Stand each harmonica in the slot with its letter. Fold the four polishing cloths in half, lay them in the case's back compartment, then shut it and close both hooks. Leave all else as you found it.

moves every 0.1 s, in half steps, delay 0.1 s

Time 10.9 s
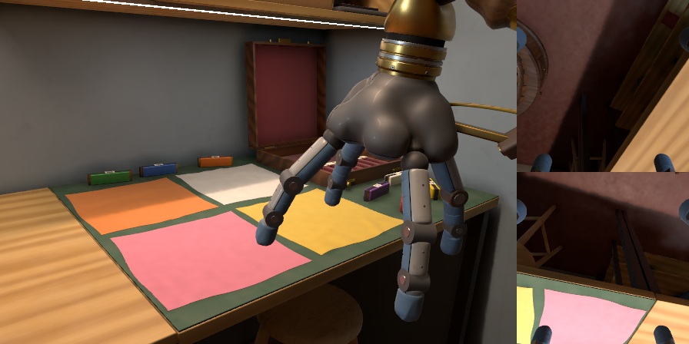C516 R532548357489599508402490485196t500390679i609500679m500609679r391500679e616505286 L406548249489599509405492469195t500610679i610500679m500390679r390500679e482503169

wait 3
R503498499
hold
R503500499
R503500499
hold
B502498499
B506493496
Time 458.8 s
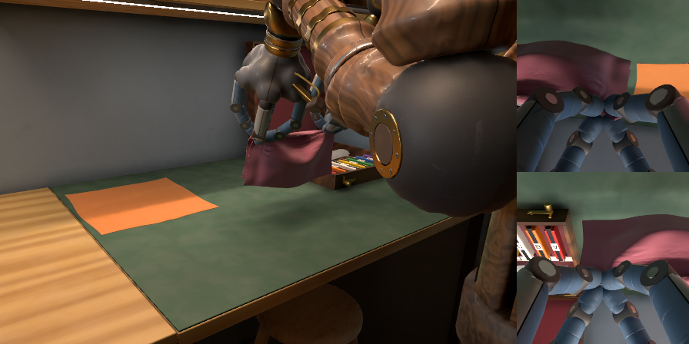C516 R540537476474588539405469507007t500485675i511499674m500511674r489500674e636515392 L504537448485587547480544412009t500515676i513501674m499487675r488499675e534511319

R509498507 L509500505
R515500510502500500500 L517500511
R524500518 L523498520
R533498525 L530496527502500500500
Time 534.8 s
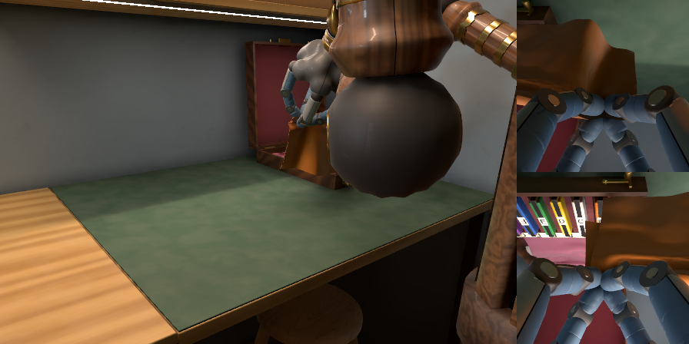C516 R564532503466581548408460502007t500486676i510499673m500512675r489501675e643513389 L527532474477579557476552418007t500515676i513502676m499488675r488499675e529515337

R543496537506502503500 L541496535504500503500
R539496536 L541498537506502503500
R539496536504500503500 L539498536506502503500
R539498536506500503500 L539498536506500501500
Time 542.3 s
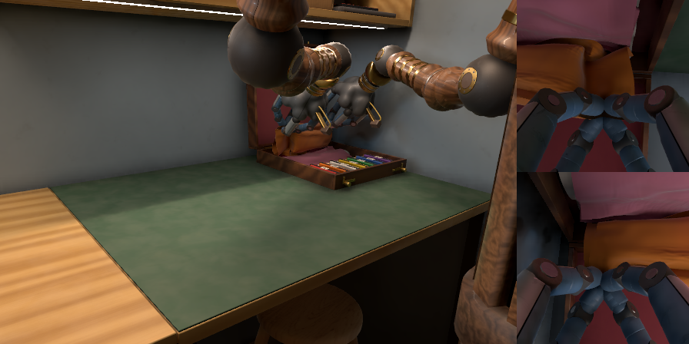C516 R559551579458568560414450496007t500486676i509500674m500512675r489501675e603510433 L523550549470567568469560426007t500515676i513502676m499488675r488499675e504498405

R508514487493500495500 L506514489493500495500
R508514485493500495500 L506514489493500495500
R506512485495500495500 L506514489495500495500
R508512485495500495500 L508514489495500495500
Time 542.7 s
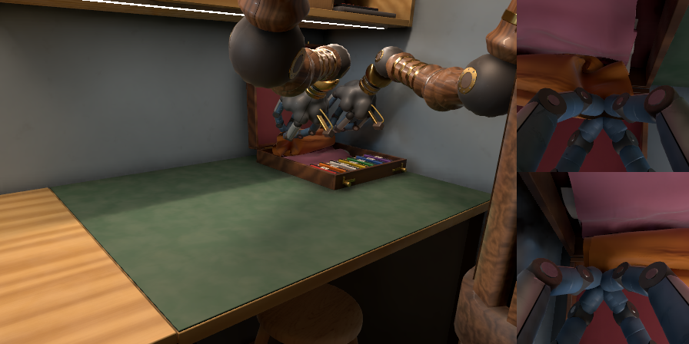C516 R561555576460573556412453498007t500486676i509500674m500512675r489501675e603510433 L525554547472572564471557423007t500515676i513502676m499488675r488499675e504498405

R511514483493500495500 L508514487493500495500
R511514483493500495500 L506512487493500495500
R509512483493500493500 L506512487495500495500
R509512483493500493500 L508514487493500495500
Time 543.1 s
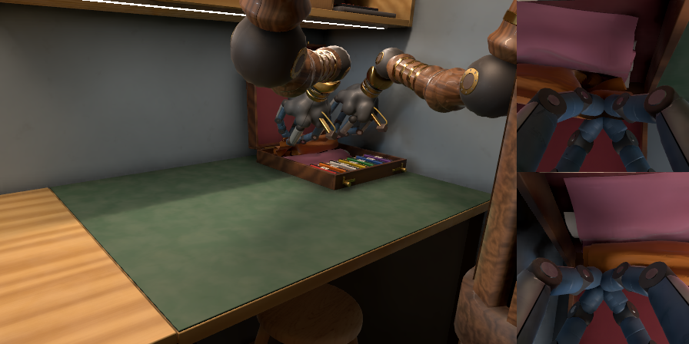C516 R563558573463577552410456500007t500486676i509500674m500512675r489501675e604510432 L527558545475576560473555421007t500515676i513502676m499488675r488499675e505498405

R509512483495500495500 L508512487493500495500
R511512483493500495500 L510510485493500493500
R511510483493500495500 L511512483493500493500
R509508483493500495500 L510510485493500495500
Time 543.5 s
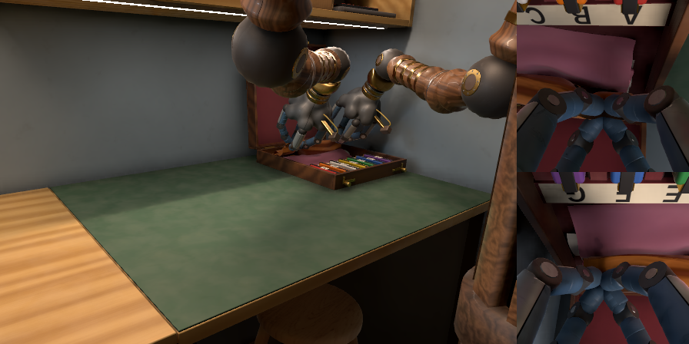C516 R566562570466581548408460503007t500486676i510499674m500512675r489501675e604510432 L529561542478580556476551418007t500515676i513502676m499488675r488499675e505498405

R509510481493500495500 L510510487493500495500
R508508485495500495500 L508510487495500495500
R508508485495500495500 L506508487495500495500
R506506487495500495500 L506506489495500495500
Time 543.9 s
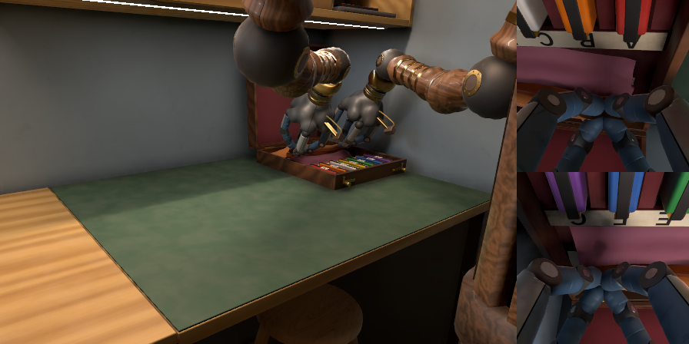C516 R568564566470584544407464504007t500486676i510499674m500512675r489501675e604510432 L531564539481583552478548415007t500515676i513502676m499488675r488499675e506498406

R505504491497500495500 L503504492496500497500
R503502494 L501502494
R501500496498500500500 L501500494
R501498496
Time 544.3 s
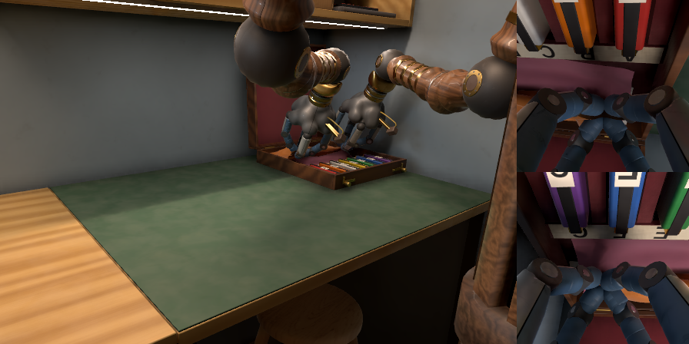C516 R570566565472586542406467505007t500486676i510499674m500512675r489501675e604510431 L532566538483585550479546414007t500515676i513502676m499488675r488499675e506498406

hold
hold
hold
L498498498498500498500
R501498496498500498500
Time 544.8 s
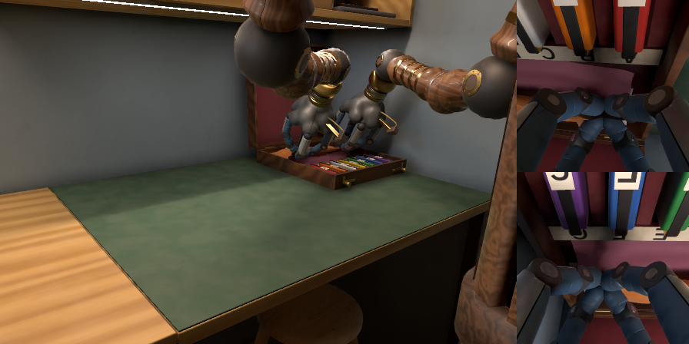C516 R570566564472587541406467506007t500486676i510499674m500512675r489501675e604510432 L533566538483585550479546414007t500515676i513502676m499488675r488499675e506498406

R501498494497500495500 L501498494496500497500
R501498494495500495500 L503498492495500495500
R503498490493500495500 L505498491493500493500
R508498489491500493500 L505500491491500493500
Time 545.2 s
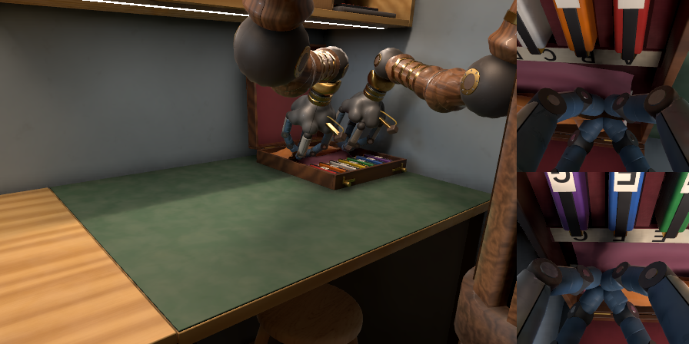C516 R570566564474588539405469506007t500486676i510499674m500512675r489501675e603510433 L533566537485587547480544413007t500515676i513502676m499488675r488499675e506498406

R508500489489500492500 L505500491489500492500
R505500491489500492500 L505498491489500492500
R503498492493500493500 L503498490493500493500
R503498492495500493500 L503498490495500495500
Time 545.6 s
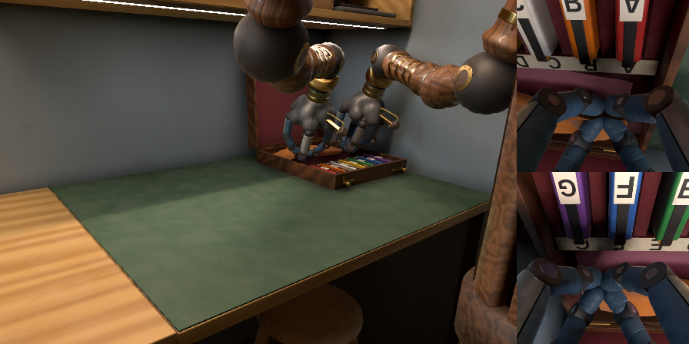C516 R572567562479592532404475509007t500486676i509500674m501512675r489501675e602509436 L535567535490591540483538409007t500515676i513502676m499488675r488499675e506496408

R501498492495500495500 L503498492494500497500
L501498496
hold
hold
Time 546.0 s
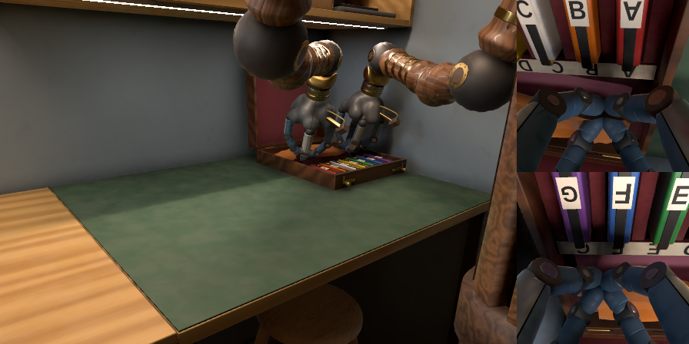C516 R572567561482594529403478509007t500486676i509500674m501512675r489501675e601508437 L535567534492593537483536408007t500515676i513502676m499488675r488499675e506495409

hold
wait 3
L500498498500500498500
hold
R499498496498500498500
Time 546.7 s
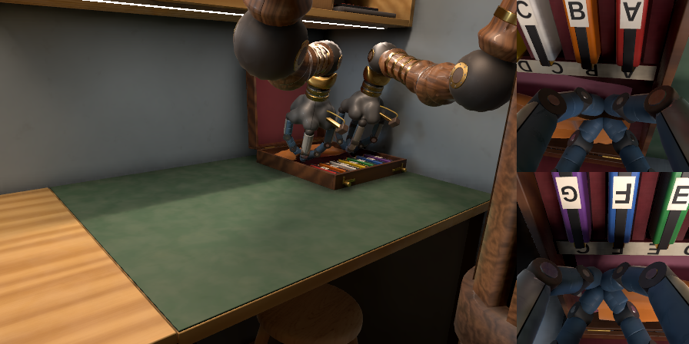C516 R572567561482594529403478509007t500486676i509500674m501512675r489501675e601508437 L535567534493593537484536408007t500515676i513502676m499488675r488499675e506495409

L501498496498500500500
L500498498
R498498498498500500500 L500498498498500498500
hold
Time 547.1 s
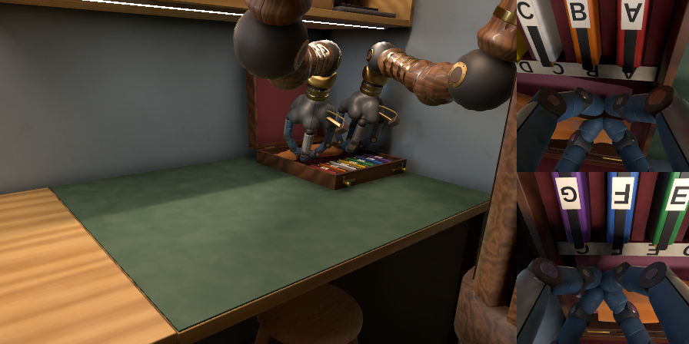C516 R572567561483594528403479510007t500486676i509500674m501512675r489501675e600508437 L536567534493593536484535408007t500515676i513502676m499488675r488499675e506495410

Rt500502499i500501500m499498499r502499499 L498496500t500498499i497498498m501503498r503501498
Rt500496501i507500503m500505502r495499502 Lt500504501i504498501m501495501r496501501
R500494498t500492503i512501505m500510504r490499504 L500496498t500507503i509498503m501490504r490501504
R498492498i511501505r489500504 L501494496t500508503i510499503m501490504r490501504
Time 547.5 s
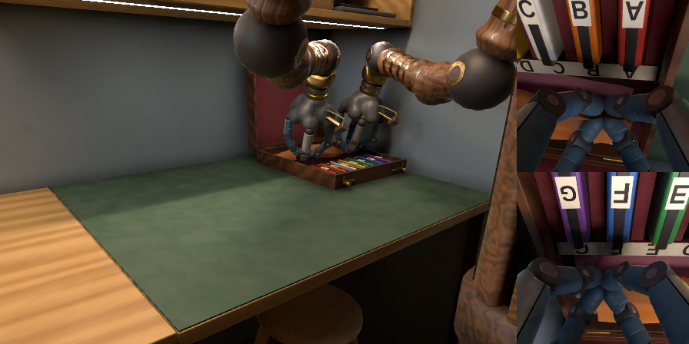C516 R572567561483595527403480510009t500485676i511499674m500513675r488500675e600507438 L536567534494593536484534407009t500515676i513501676m499487675r487500675e506495410

R499490496r493500502 L501490496t500504502
R499486496504500501500i503500501r497500501 L501486496502500502500i503500501
R501482496506500503500 L501482494505500505500m500499500r499500500e492500497
R503480494507500505500 L503480492507500505500
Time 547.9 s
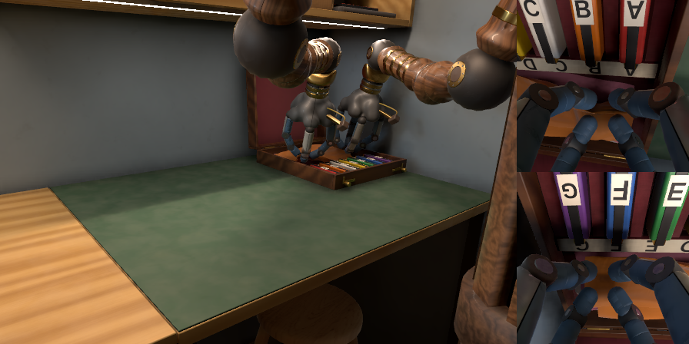C516 R572565561483594528403479510024t500478679i522500679m500522679r478500679e600508437 L536565534493593536484535408025t500522679i523500679m500477679r478500679e506495410

R503480492509500507500 L504480488509500507500
R506480489511500510500 L506480487511500508500
R510478487511500510500 L511478483513500508500
R511476483511500510500 L513476482513500510500
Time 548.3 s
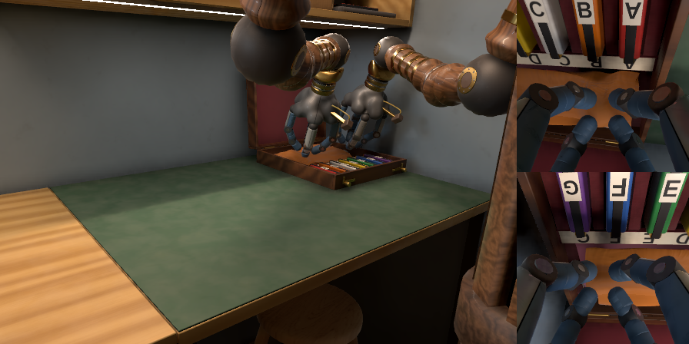C516 R573561560478591534404473508025t500478679i522500679m500522679r478500679e604510432 L537561533489590542482540410026t500522679i523500679m500477679r478500679e505498406

R513474480511500508500 L516476476511500510500
R518474476509500507500 L518476472509500507500
R520474473507500507500 L521476467507500505500
R523476471507500505500 L521476467505500505500
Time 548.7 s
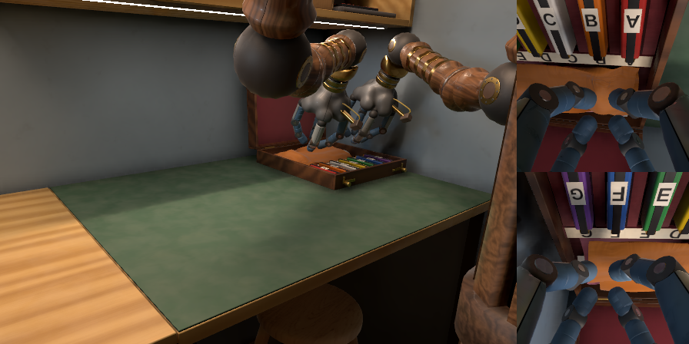C516 R576556556472587541406467506025t500478679i522500679m500522679r478500679e610513425 L540556528483585550479546414026t500522679i523500679m500477679r477500679e506502399

R520480475506500503500 L519478471505500505500
R516484478504500503500 L516484476
R508488485 L508490485502500502500
R503492492 L503494492
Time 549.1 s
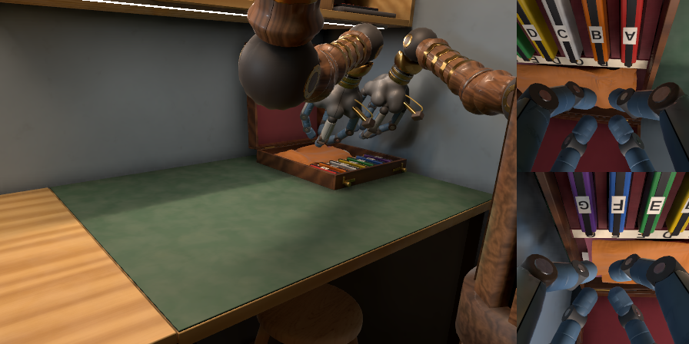C516 R580551551470584545407464505025t500478679i522500679m500522679r478500679e616514418 L545551522481583553477549416026t500522679i523500679m500477679r477500679e508505394

R501498496
hold
L499498496
hold
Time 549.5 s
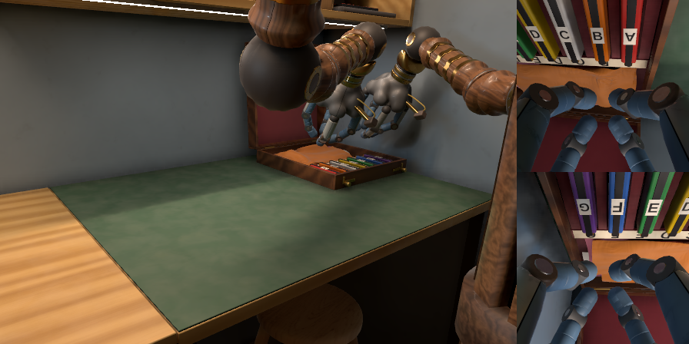C516 R581551550470584545407464505025t500478679i522500679m500522679r478500679e617515418 L545551522480583553477549416026t500522679i523500679m500477679r477500679e508505394

hold
R498498498502500502500
R498496498 L499498496
R498494498499502504500 L499498492
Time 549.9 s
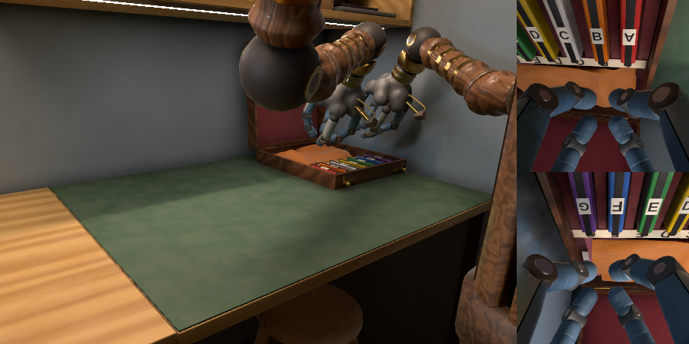C516 R581551550469584545407463504025t500478679i522500679m500522679r478500679e617515417 L545550521480583553477549416026t500522679i523500679m500477679r477500679e509505394

R494494497501504506500t500499500i501500500m500501500r499500500 L498498488
R494492499502508510500 L497496481
R492488499502510514500 L495496477502498500500
R490486500503510519500 L494496473502498502500
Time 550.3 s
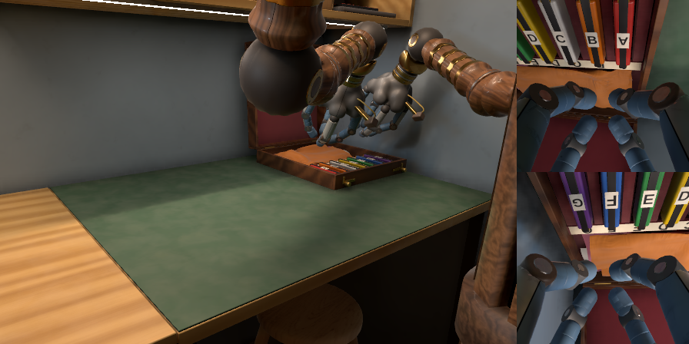C516 R580549551466581547410457508026t500477679i523500679m500523679r477500679e618515416 L545550519480583553477549416026t500522679i523500679m500477679r477500679e509506391

R488486502503512521500i501500500m500501500 L495496469
R488484502503516523500 L493496467
R486482500502516525500 L491498464500498502500
R486484500504514525500 L493496465501498504500
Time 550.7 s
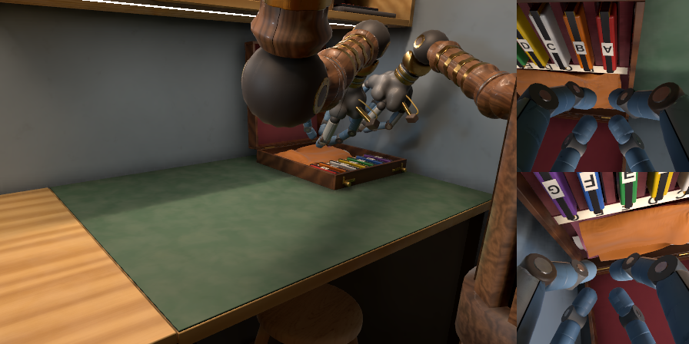C516 R577546552458574552420443517027t500477679i524500679m500523679r477500679e620515414 L543550512479582553477549416026t500522679i523500679m500477679r477500679e510509384

R486484502504514525500t500499500i501500500m500501500r499500500 L493498465
R486484502502516525500 L493498465
R486482502502516525500 L493496465500498502500
R484480502504514525500 L493498465499498504500
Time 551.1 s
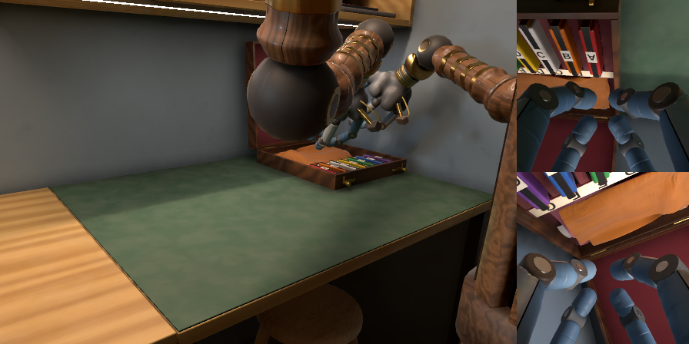C516 R574542553452565559434429524029t500476679i524500679m500524679r476500679e623516410 L542549505478582553477549416026t500522679i523500679m500477679r477500679e512512376

R484480502504514525500t500499500i501500500m500501500r499500500 L493498465
R483478503502512527500 L495500465502498502500
R483476503502510527500t500499500m500501500r499500500 L497502465502498502500
R481476505502510527500r499500500 L497500465
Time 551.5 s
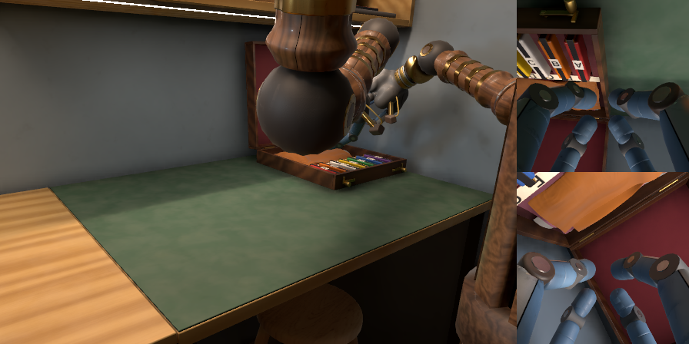C516 R570538554446554565452417529030t500475679i525500679m500525679r475500679e626516407 L541549497476581554477549416026t500522679i523500679m500477679r477500679e515514368

R479474505500508528500 L495500465501498504500
R479472505500508528500 L497502465
R481472505502508529500t500499500i501500500m500501500r499500500 L497504465
R479472505502508529500 L497502465500498502500
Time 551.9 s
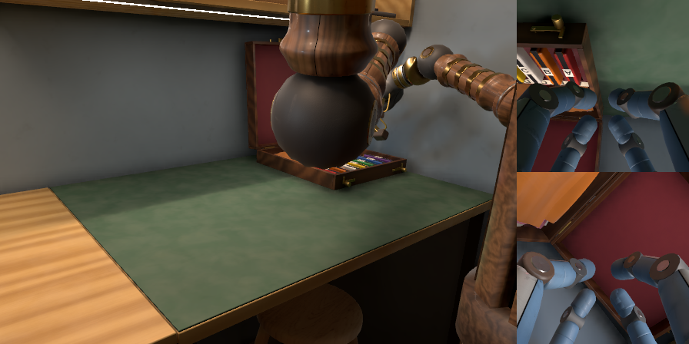C516 R565532556441542569473409532031t500475679i525500679m500525679r474500679e627516406 L540550490474580554477549416026t500522679i523500679m500477679r477500679e519515359

R479472507502508529500 L499502465501498504500
R479472507502508529500 L499502465
R479472505500508526500t500499500i501500500m500501500r499500500 L497502465
R479472505500508526500 L497502465499498504500
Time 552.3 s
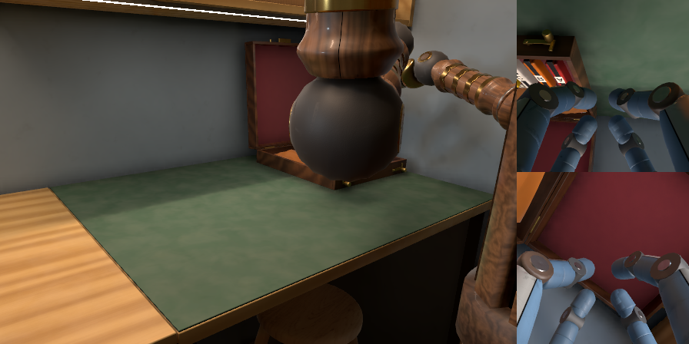C516 R561526558438528573496406533033t500474679i526500679m500526679r474500679e627516405 L540551483472579554476549416026t500522679i523500679m500477679r477500679e523516350

R479472507502508529500 L497502465
R477472507502506529500 L497504467501498504500
R474470508502506529500t500499500i501500500m500501500r499500500 L497504467
R474470510502504529500 L499504467500498502500
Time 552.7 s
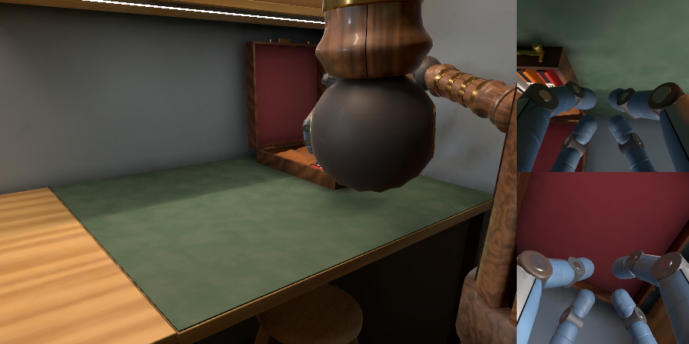C516 R556519560437515576518407532034t500473679i527500679m500527679r473500679e626516406 L539552476469579554476548416026t500522679i523500679m500477679r477500679e527515342

R476468510502502529500t500499500i502500500m500502500r499500500 L499506469499498504500
R476468514502502529500i501500500r499500500 L496508471499496504500e519496471
R473466516504500529500 L497508469499496504500
R471464516504498529500 L496508471499496504500
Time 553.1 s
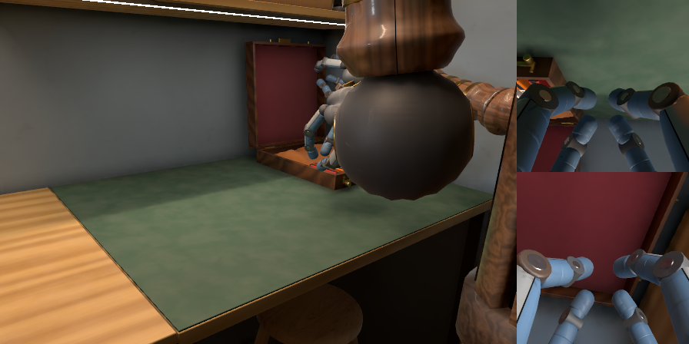C516 R550512564437500578539413531037t500472679i528500679m500528679r472500679e623516408 L539553469467578553477547415026t500522679i523500679m500477679r477500679e531514335

R471466516504498529500t500499500i501500500m500501500r499500500 L496508471499496504500
R471466516502500527500 L496508473501498504500
R474468514502500525500 L496508473501498504500
R478470513503498523500 L498506475499498504500
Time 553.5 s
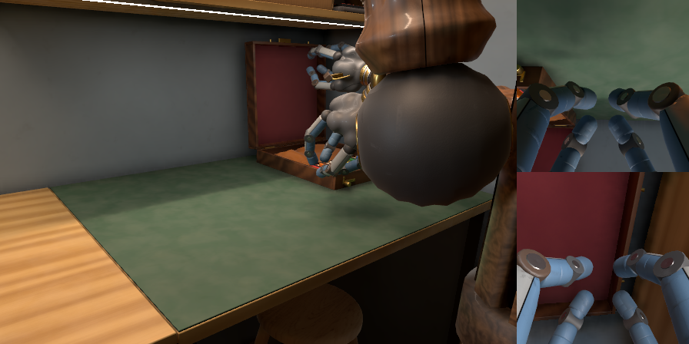C516 R544504568438485577556423530039t500471679i529500679m500529679r471500679e618515414 L538555464463577552477547415026t500522679i523500679m500477679r477500679e534513328

R482476511503498519500 L499504480499498504500
R485482508502500514500 L498504486500498502500
R490488502500500510500 L498502490500498502500
R494490499501500506500 L499500492
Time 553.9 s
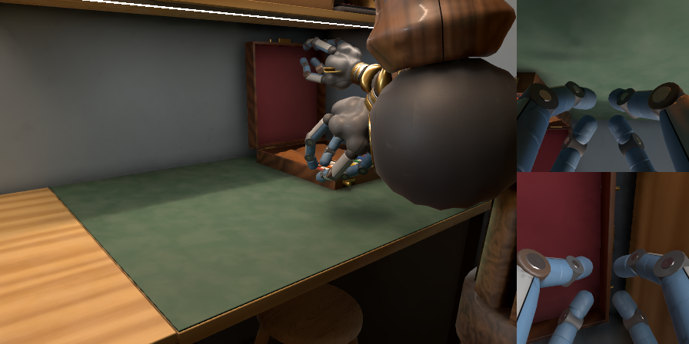C516 R540500571440476576566430530039t500471679i529500679m500529679r471500679e614514418 L537556460461577551477546414026t500522679i523500679m500477679r477500679e535512324

R496492499 L501500494
hold
hold
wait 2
R498496500
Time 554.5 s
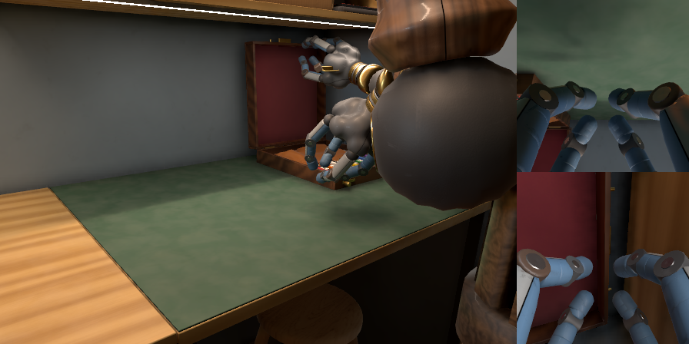C516 R540499571440474576567432529039t500471679i529500679m500529679r471500679e613514418 L537556459460576551477546414026t500522679i523500679m500477679r477500679e535512324

R496494501
R493494503
R493494505
R493494505
